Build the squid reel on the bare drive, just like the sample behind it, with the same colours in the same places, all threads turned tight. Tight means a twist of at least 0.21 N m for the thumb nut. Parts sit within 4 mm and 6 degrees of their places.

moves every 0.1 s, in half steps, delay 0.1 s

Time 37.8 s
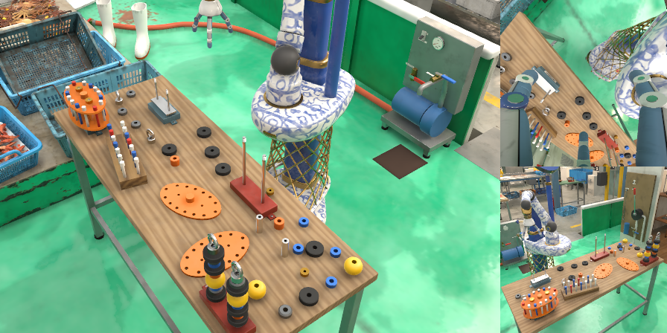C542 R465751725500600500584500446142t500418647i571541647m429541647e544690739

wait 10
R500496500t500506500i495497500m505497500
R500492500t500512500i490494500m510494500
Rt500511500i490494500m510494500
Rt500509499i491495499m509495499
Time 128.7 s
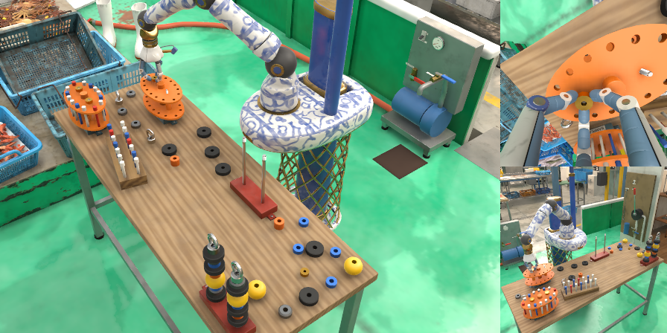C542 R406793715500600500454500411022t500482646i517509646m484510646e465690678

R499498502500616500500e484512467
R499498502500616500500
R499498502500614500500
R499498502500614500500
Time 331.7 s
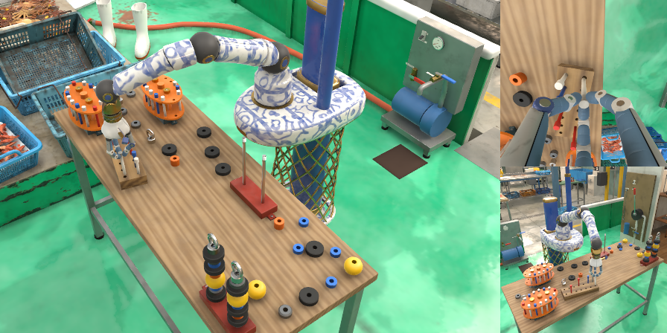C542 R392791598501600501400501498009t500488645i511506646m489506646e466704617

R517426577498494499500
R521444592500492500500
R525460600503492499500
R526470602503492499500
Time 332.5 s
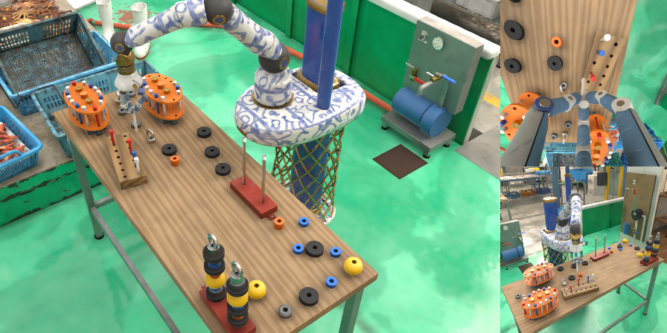C542 R401770633500600499401500487009t500488645i511506646m489506646e477679634

R526486607503492499500
R528486608502492501500
R528486608501492498500
R526488607501490498500
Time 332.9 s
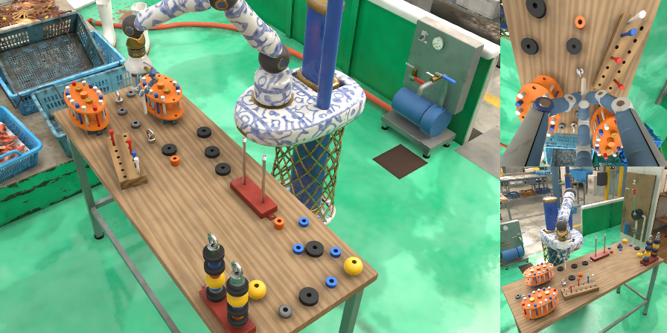C542 R407768656500600499402500481009t500488645i511506646m489506646e480673644

R526488607503490499500i469484474m531481473e507488535
R528490608502492501500e505490533
R529490606500492500500
R528492608501492498500
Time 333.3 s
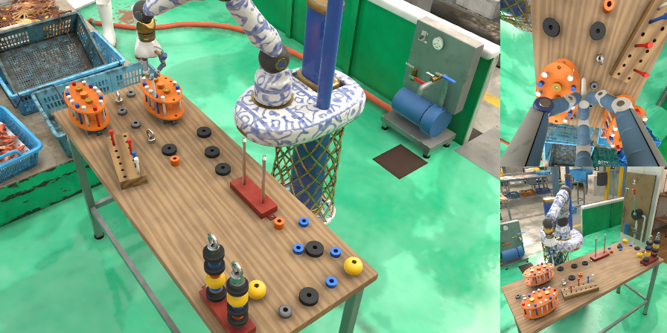C542 R413765678500600499403500475009t500488645i511506646m489506646e482670652

R526492607503492499500
R527494605502492501500
R527496603502490501500
R524498595501492498500
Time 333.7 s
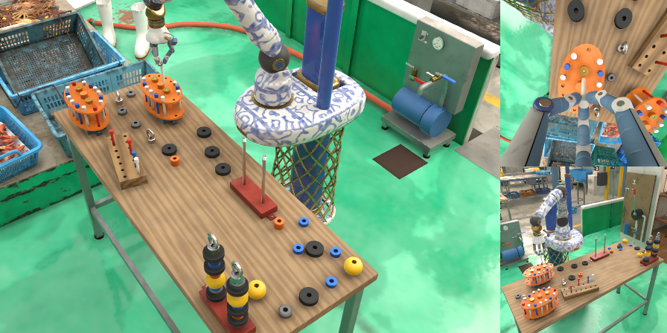C542 R419764700500600499405500469009t500488645i511506646m489506646e481669661

R516510568501494498500
R510522537
R505518513
hold
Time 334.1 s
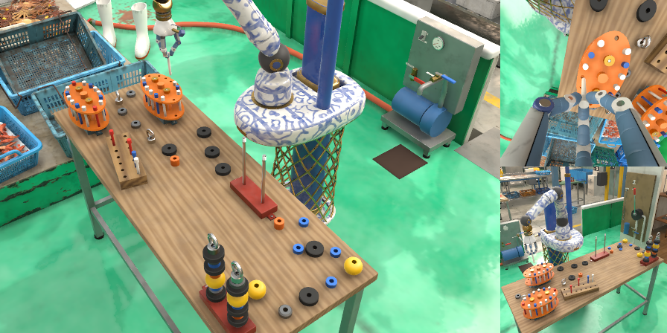C542 R423766715501600499406501465009t500488645i511506646m489506646e478670667

R500500500502500501500
hold
hold
R497514501502500501500
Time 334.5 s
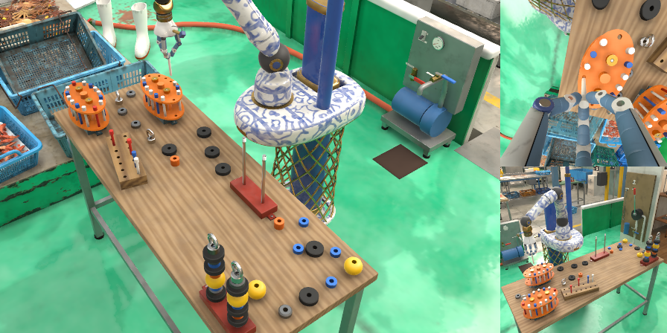C542 R423767715501600500406501465009t500488645i511506646m489506646e478670667

R497530501504500502500
R498538499506500502500
R498538499
R500544500
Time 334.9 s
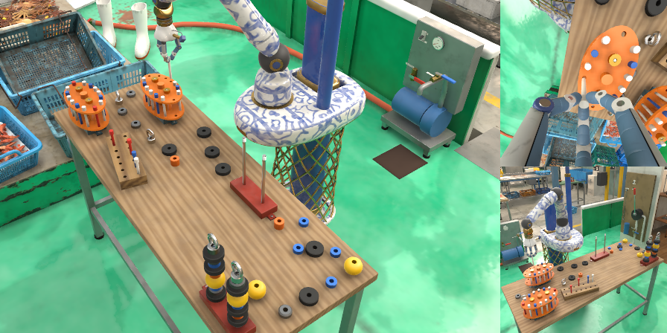C542 R422772715500600502407501465009t500488645i511506646m489506646e477672667

R500552500
R500564500
R500568500e468526504
R501558503e471524503
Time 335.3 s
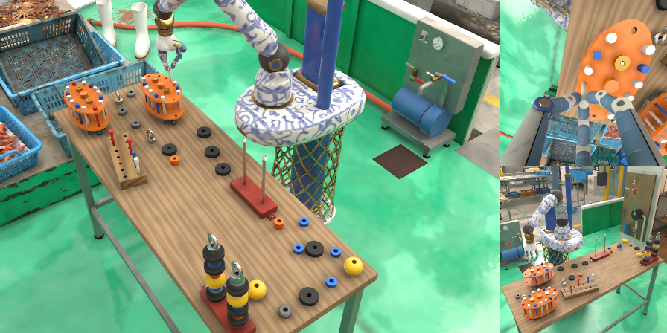C542 R422783715500600503407501465009t500488645i511506646m489506646e472675668

R502544501
R502532501
R500526500t500518490i475488483m525485481
R500514500t500506497i491495495m509494495
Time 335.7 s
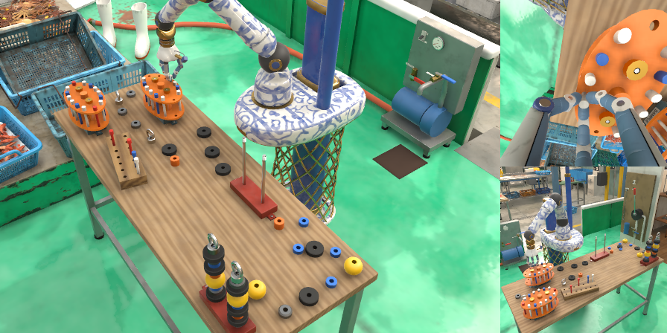C542 R422793715500600502407500464008t500488645i511506646m489506646e466679669

Rt500499500i501500500m499500500
Rt500499500m499501500
Rt500499500i501501500m499501500
Rt500498499i501501499m499501499
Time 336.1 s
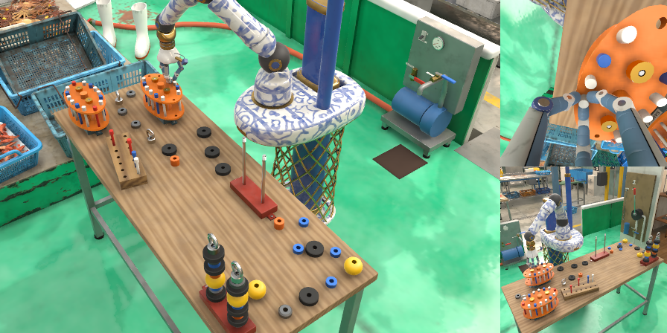C542 R422795715499600503407500464013t500486646i513507646m487507647e466680669

Rt500495500i505503500m495503500
Rt500493500i506504500m494503500
Rt500495501i504503501m495503500
Rm498501500
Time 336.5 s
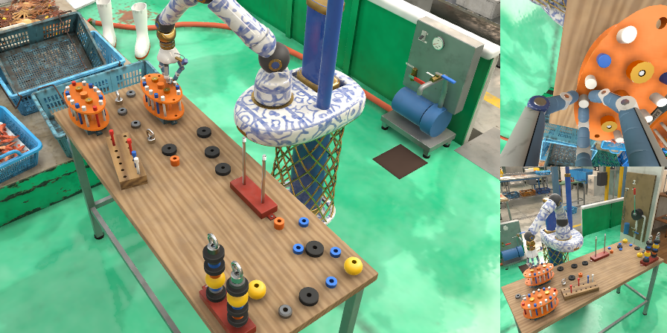C542 R422795715499600503407500464022t500481646i517509646m483510647e466680669

hold
hold
R500484500i501501500
R499464497
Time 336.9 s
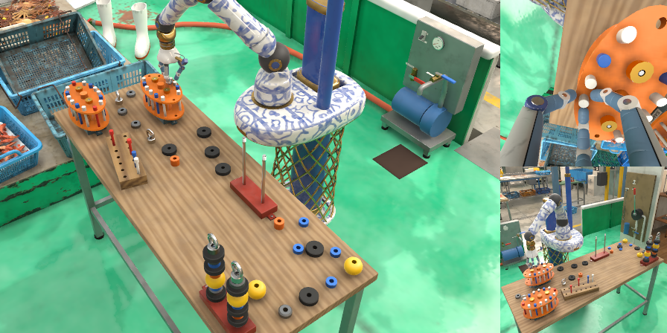C542 R422795715499600503407500464026t500479647i518510646m481511647e466680669

R496446479
R490442457
R484464426498502499500
R479490406
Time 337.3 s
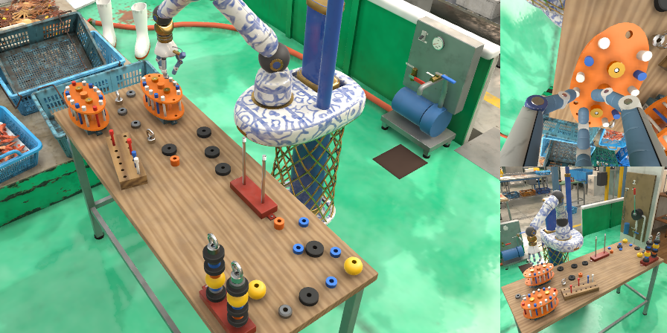C542 R421784709499600503406500465027t500479647i519511646m481511647e471675665

R477506397
R478508395498500499500
R479508393496500498500
R478510395496502498500
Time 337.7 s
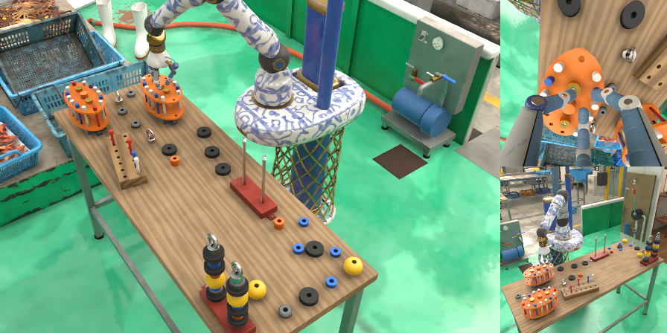C542 R416785688500600502406501465027t500479647i519511646m481511647e473674656

R478510395e500512450
R478510395e501514448
R478510395e501516452
R478510395497500501500e499518456
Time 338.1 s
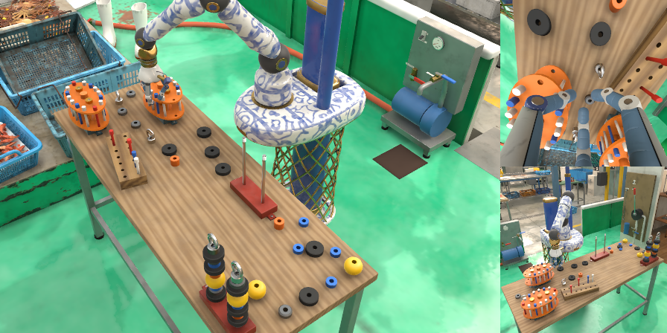C542 R412787666501600501406501466027t500479647i519511646m481511647e474677646

R478510395
R478510395498502499500
R480510395
R480510395
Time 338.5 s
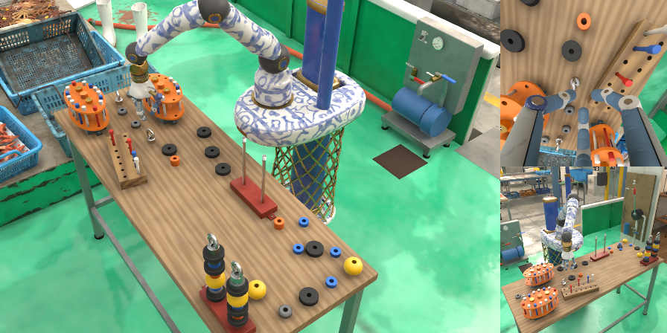C542 R407789644501600501405501467027t500479647i519511646m481511647e473681636

R478510395
R477512397497502501500
R480514400
R482516410
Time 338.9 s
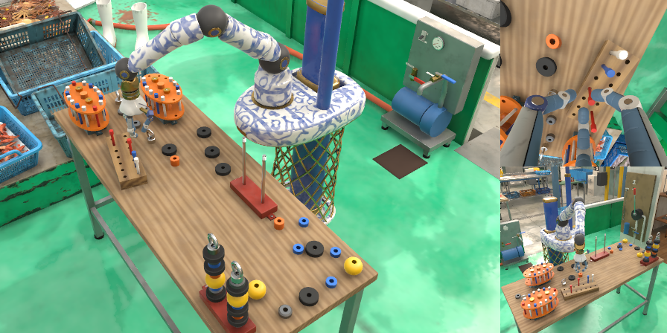C542 R402791623501600500405501468027t500479647i519511646m481511647e472688627

R488522436
R492526464
R497518486
hold
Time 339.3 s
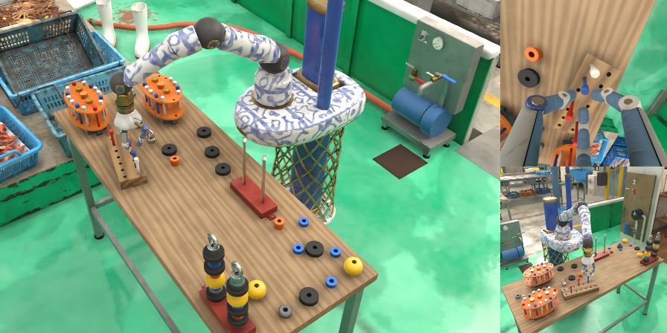C542 R400796611501600500405501468027t500479647i519511646m481511647e470695621

hold
hold
hold
R501514498t500502499i498499499m502499499
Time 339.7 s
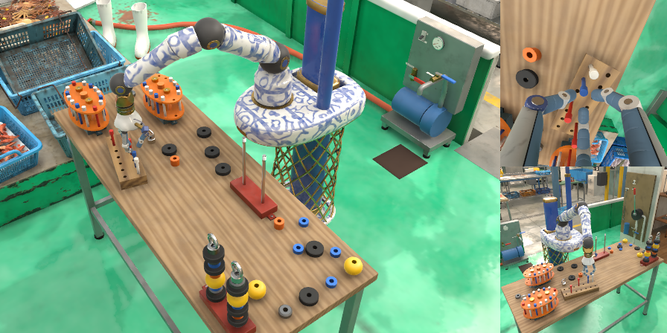C542 R400796610501600500405501468027t500479647i519511646m481511647e470695621

R503530497t500505498i494496497m507496497
R503538499t500502499i499499499m502499499
R502532501t500504499i495497498m505497498
R502520501t500507497i492495496m509495496
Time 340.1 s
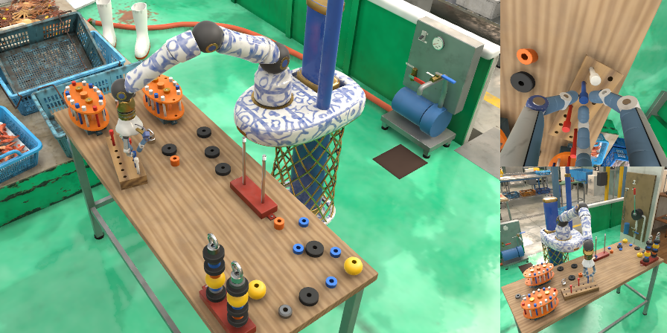C542 R400802610501600500405501468019t500482645i516509645m485508645e469697620

R500508500t500508497i490495496m510495495
Rt500496502i504503503m495503503
Rt500499501i501501501m499500501
Rt500509495i488493493m513493493
